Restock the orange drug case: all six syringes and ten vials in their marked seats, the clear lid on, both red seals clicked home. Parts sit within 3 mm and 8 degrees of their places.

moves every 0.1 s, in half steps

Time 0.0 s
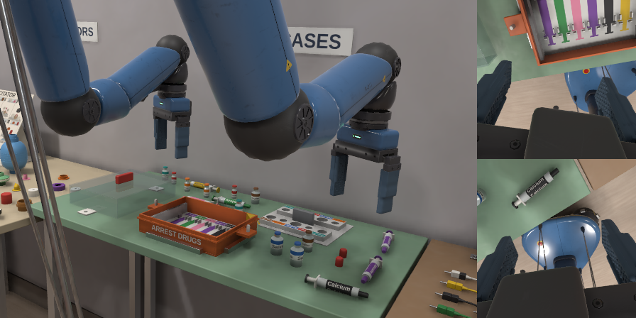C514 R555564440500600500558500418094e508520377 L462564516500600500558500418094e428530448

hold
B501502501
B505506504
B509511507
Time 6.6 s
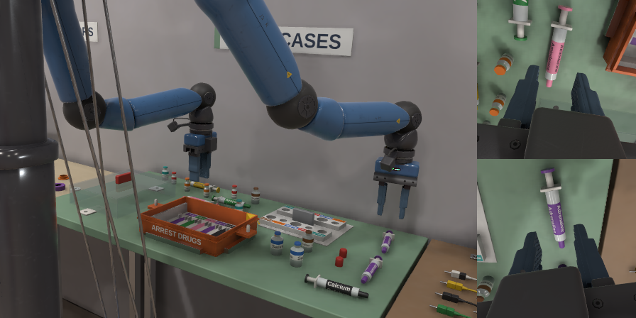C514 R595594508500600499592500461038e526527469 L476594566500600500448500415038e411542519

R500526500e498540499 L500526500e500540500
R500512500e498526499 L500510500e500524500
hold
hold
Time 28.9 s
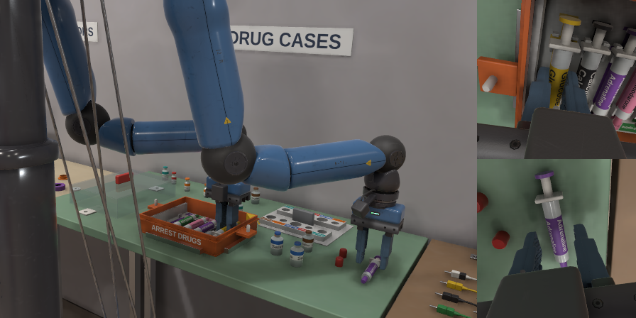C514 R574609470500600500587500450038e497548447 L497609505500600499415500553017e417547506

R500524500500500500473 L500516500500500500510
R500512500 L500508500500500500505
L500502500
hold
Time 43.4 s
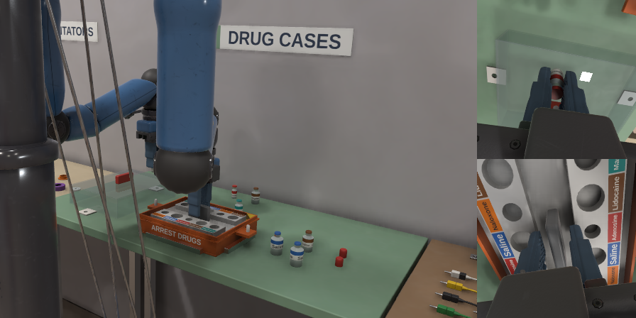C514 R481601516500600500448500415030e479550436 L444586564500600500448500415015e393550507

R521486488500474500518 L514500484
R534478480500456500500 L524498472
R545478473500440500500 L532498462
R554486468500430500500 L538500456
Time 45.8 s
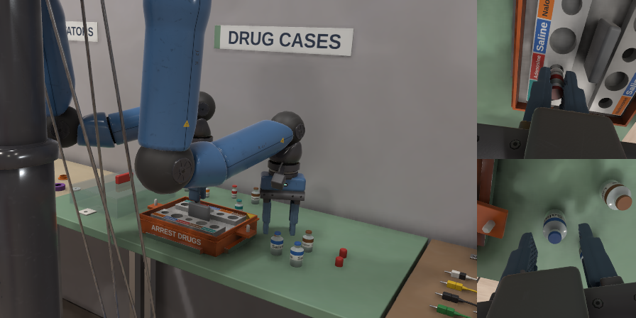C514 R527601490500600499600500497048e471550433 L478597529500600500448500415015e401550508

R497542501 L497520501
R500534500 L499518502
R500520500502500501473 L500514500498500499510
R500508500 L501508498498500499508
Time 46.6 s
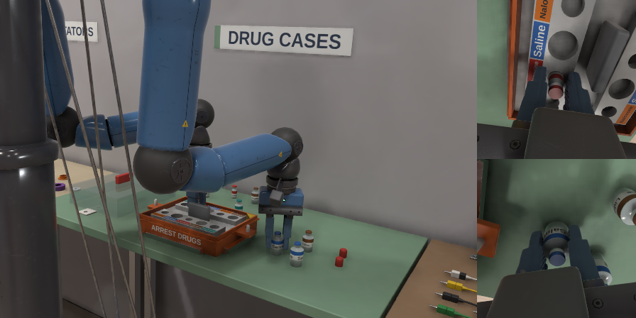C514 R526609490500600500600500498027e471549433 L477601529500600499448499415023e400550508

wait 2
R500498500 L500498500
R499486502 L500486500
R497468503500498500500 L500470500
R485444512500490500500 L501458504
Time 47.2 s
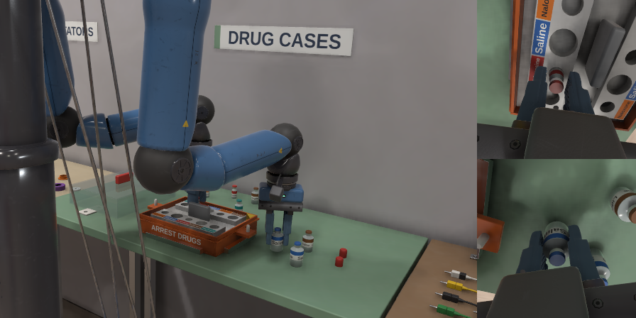C514 R526606491500600500600500498027e471549433 L477598529500600499448499415023e401550508

R471426522500480500500 L501454511500500500515
R455434537500468500500 L500468530
R443452548500458500500 L503488552
R437476554500452500500 L505498578
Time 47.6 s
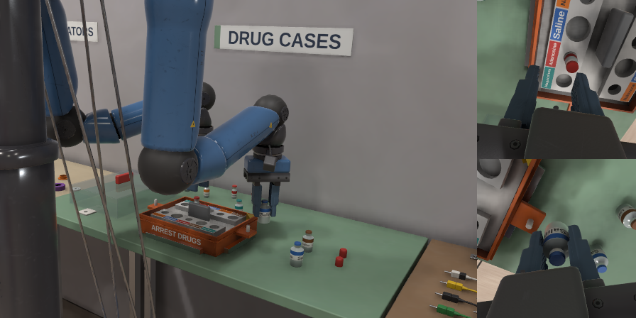C514 R518593497501600500599499517027e473550433 L478591534500600499447500415038e404549510

R434494557499450502500 L507500596502500501500
R434500557499450502500 L508504604
R434500557499450502500 L508508604
R432500557499450502500 L508514606
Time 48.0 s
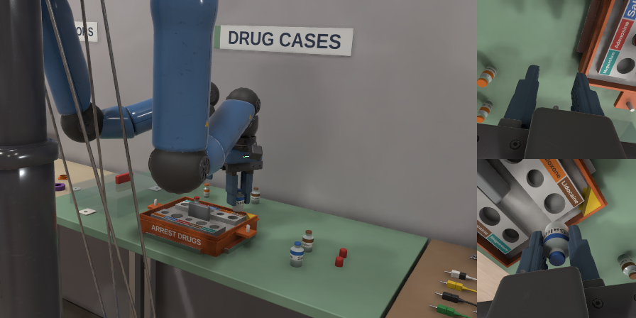C514 R502591510500600499582500557027e477550437 L479592558500600499448499415038e412548518

R432502557502452501500 L506520604
R439508553502456501500 L506524593
R449512544499462502500 L506524580
R464518530499472502500 L506518557
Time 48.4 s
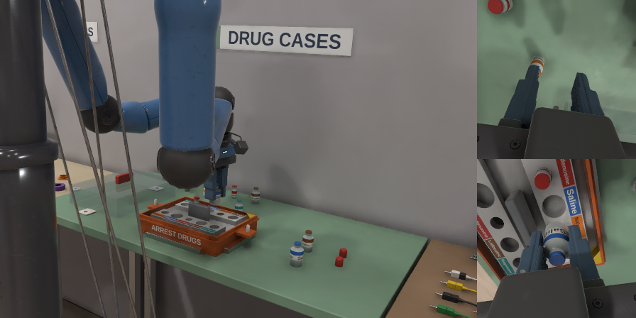C514 R488592522500600499559500581027e479550444 L480597579500600499448499415038e419544528

R479522518502484501500 L503510533
R489516507502492501500 L502502513
hold
hold
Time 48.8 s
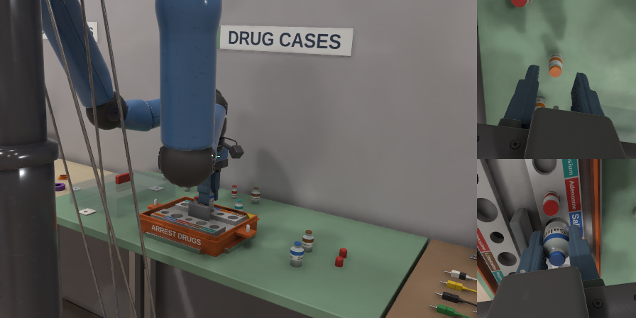C514 R485596524500600500552500585027e479550445 L481598584500600500448500415038e421542531

hold
R502504501 L499516502
R502508501 L499530502
R502516501 L499540502
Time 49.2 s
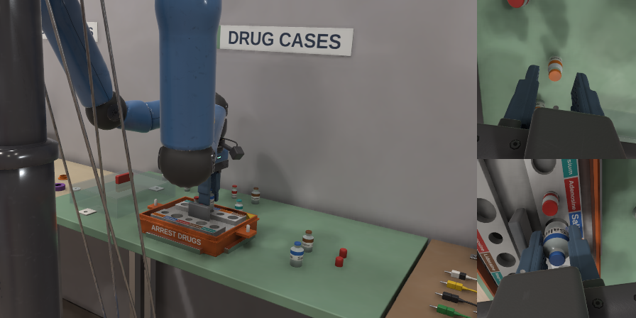C514 R485597524500600500552500585027e479550445 L480601584500600500448500415038e420542531

R500520500 L500542500
R500518500 L500532500
R498514499500500500510 L500520500500500500473
R500508500500500500508 L500510500
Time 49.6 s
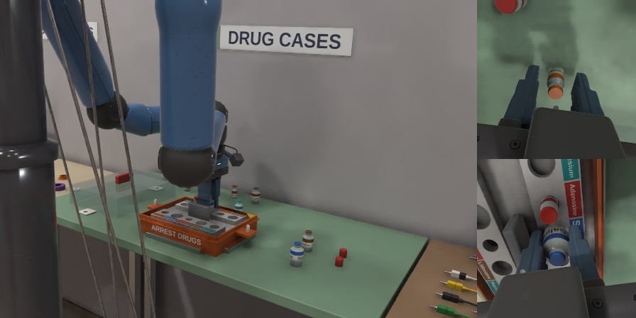C514 R485601524500600500552500585027e479550445 L480609584500600500448500415038e421542531

R500502500
hold
hold
hold
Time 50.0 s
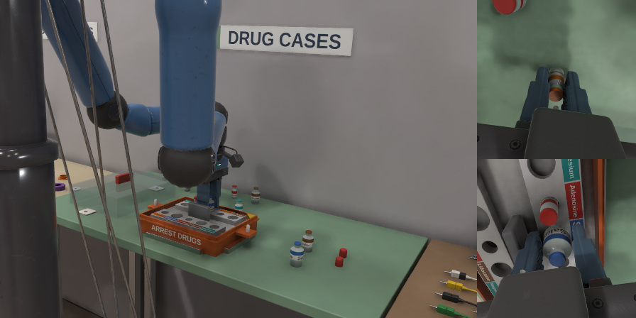C514 R485601524500600500552500585035e479550445 L480609584500600500448500415019e421542531

hold
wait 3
R500498500 L500496500
R500486500 L499486496
R501470498 L500470487
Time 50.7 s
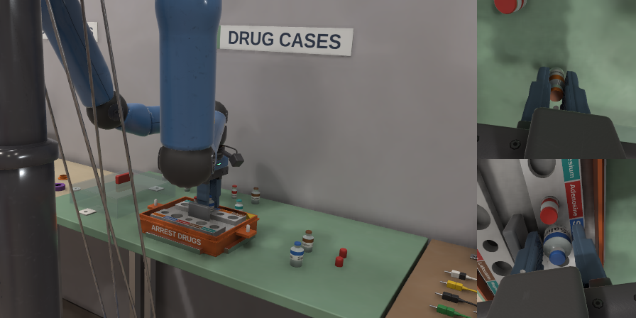C514 R485600524500600500552500585035e479550445 L480608584500600500448500415017e421542531

R503458497 L505442466
R513454494500500500510 L511422444
R533468484 L516424419
R557488471 L518438398
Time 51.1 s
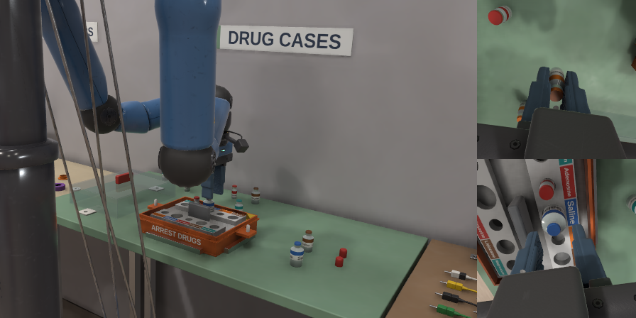C514 R488592523500600500552500585035e479550445 L482595575500600500448500415017e418545525

R585498457 L520464388
R604500449 L520486386
R614502446 L520496386
R616506445 L522500389
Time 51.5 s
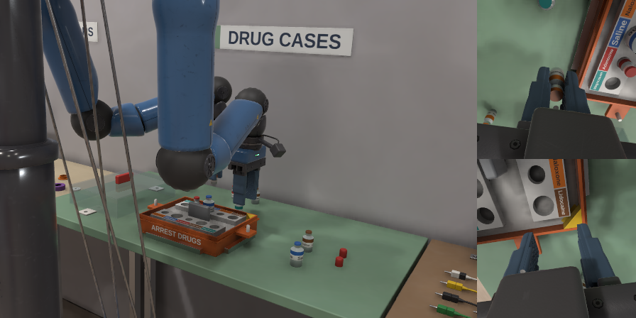C514 R508591514499600500552500585045e479550441 L487588550500600501448500415017e416547516

R616514445 L520502388
R615520444 L518504394
R604524449 L516516410
R589524457 L513530432
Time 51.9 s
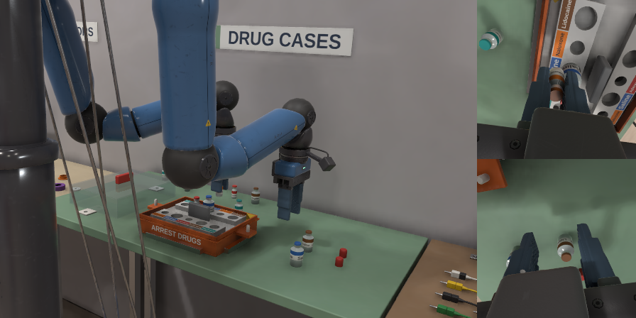C514 R536595501499600500552500585045e481550444 L492590525500600500448500415017e415547510

R563518471 L507532460
R539510484 L504528482
R517506493 L502516494
R504502499
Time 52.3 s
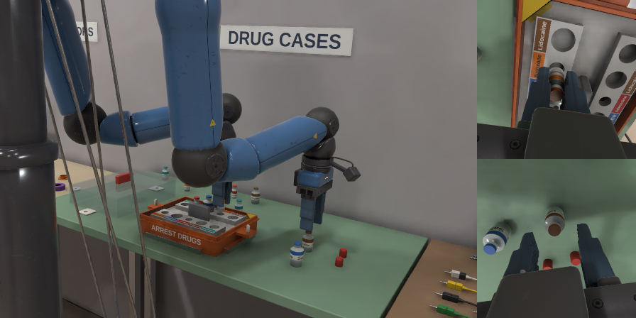C514 R546598496500600500552500585045e484550446 L493596519500600500448500415017e415548509

hold
hold
R496514499 L498504499
R494528500 L498508499
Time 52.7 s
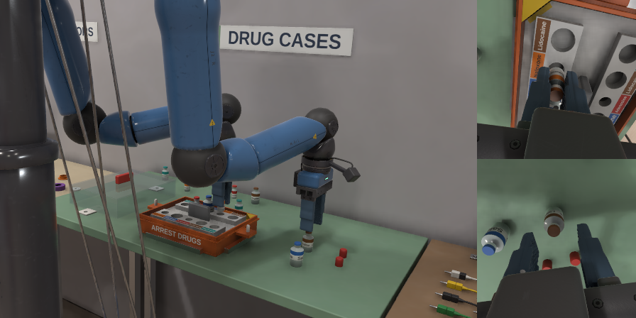C514 R545600496500600500552500585045e484550446 L493596519500600500448500415017e414548509

R494538500 L498514499
R496542499 L500520500
R498534499 L500520500
R500520500500500500473 L500514500500500500510
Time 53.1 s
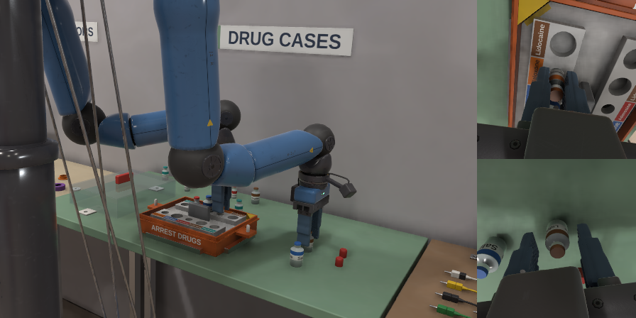C514 R544608496500600500552500585045e483550445 L493600519500600500448500415017e414548509

R500510500 L500506500500500500508
L500502500
hold
hold
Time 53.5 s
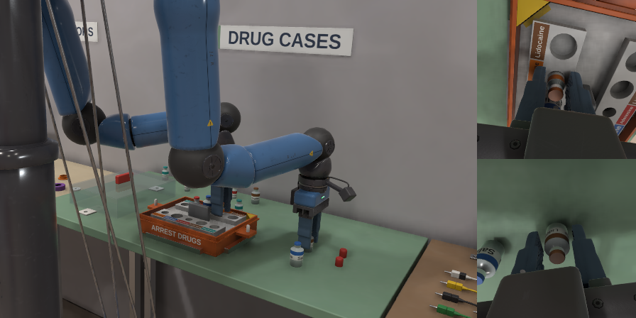C514 R545609496500600500552500585027e483550445 L493601519500600500448500415025e414548509

hold
hold
hold
R500496500 L498496499
R497484501 L498484499
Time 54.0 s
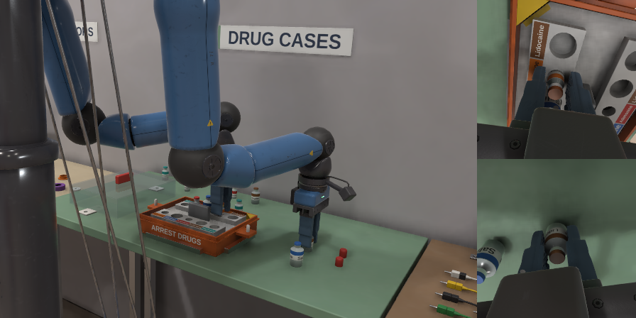C514 R544609496500600500552500585024e483550445 L493600519500600500448500415025e414548509

R493468502 L499470502
R478444503 L501454504
R456426504 L502444513500500500511
R432434508 L506456538
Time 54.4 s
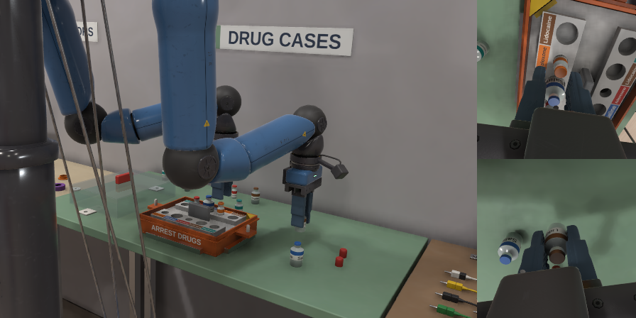C514 R537596497500600500552500585024e481550443 L493590521500600500447500415025e415547509

R409452511 L509478565
R398476513 L513494591
R394494514 L518500614
R392500513 L518508625
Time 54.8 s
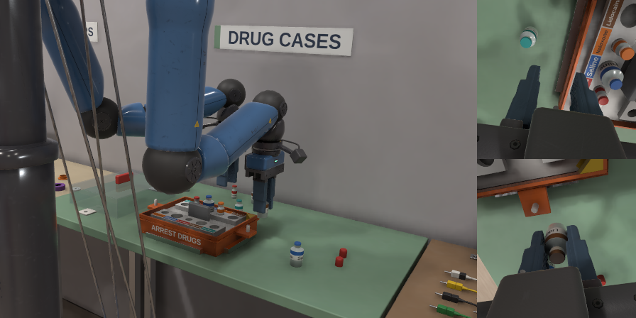C514 R515591499501600499552500585024e474550434 L496589543500600499448499415036e421545516

R394500512 L519516627
R394502512 L519524627
R396502513 L518530625
R408508510 L517530616
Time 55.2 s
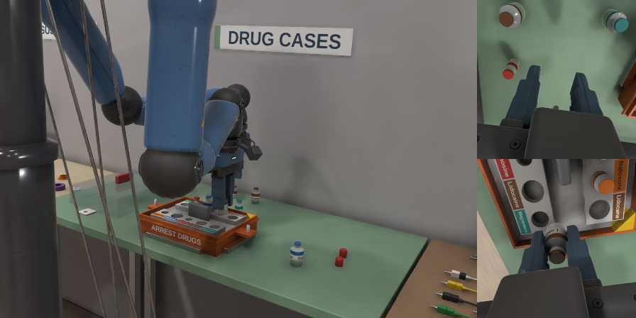C514 R492591502501600500552500585024e475549426 L500595571500600499448499415036e431539528

R425514508 L515526598
R451520506 L511518567
R473522503 L507510541
R489516501 L504504518
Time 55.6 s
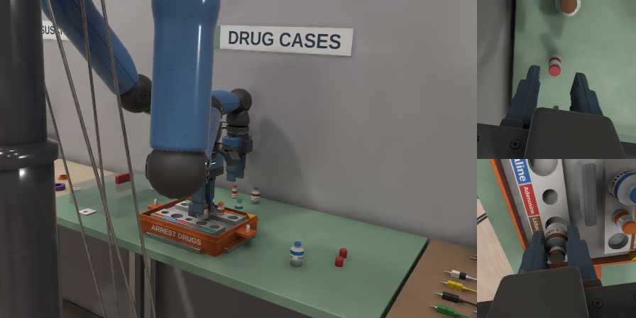C514 R483595503500600499552501585024e478549424 L502598585500600499448499415036e437532538

hold
hold
hold
R500504500 L498514499
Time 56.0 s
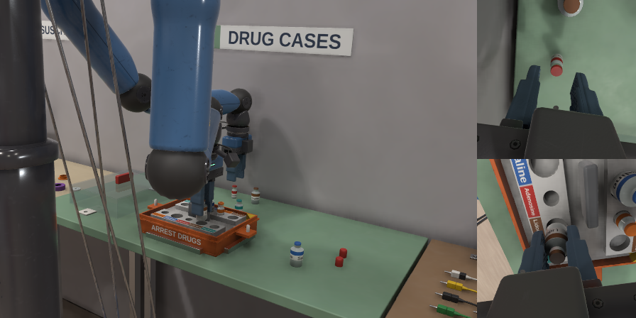C514 R483596503500600500552500585024e478549424 L502598585500600500448500415036e437532538

R500508500 L498530499
R500516500 L498540499
R500522500 L500542500
R501520498 L500534500
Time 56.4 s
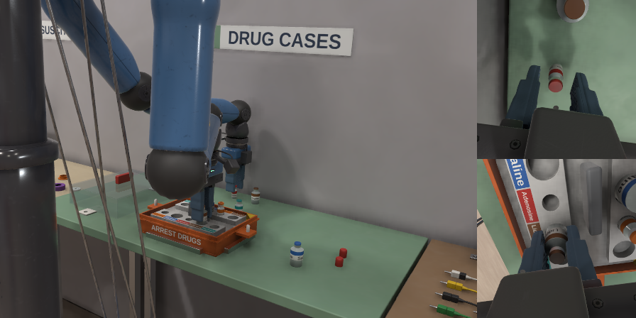C514 R483600503500600499552501585024e478548424 L501607585500600500448500415036e438531539

R500514500500500500510 L500520500501500498473
R500506500500500500508 L500508500
hold
hold
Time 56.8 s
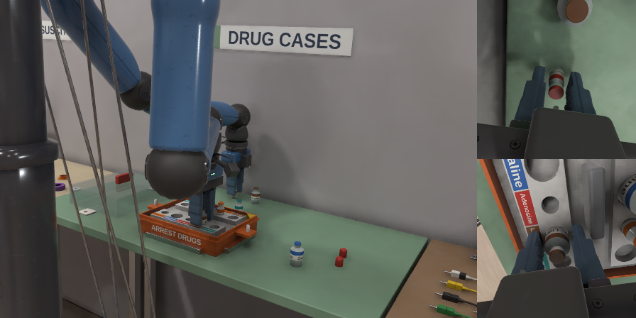C514 R483601503500600499552501585032e478548423 L501609585501600500448500415018e438531540

R500500500
hold
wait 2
R500496500 L499498497500500500504
R500486500 L498486495
